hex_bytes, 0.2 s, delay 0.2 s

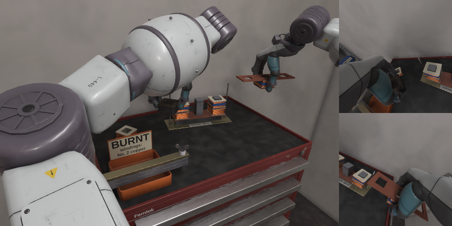R 351 296 829, -1 100 3, -24 -3 97, 51, tips 22 25 153, 30 96 155, 6 97 155. L 3 296 661, -2 100 2, 93 3 -38, 51, tips 22 -27 153, 30 -98 155, 6 -98 155. Camera 455, 0 45 89, 100 0 0

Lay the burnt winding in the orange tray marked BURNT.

800800800800800800B2C8008008008008008008008008006B07747F67FF7F2635B25800800800800800800800800800
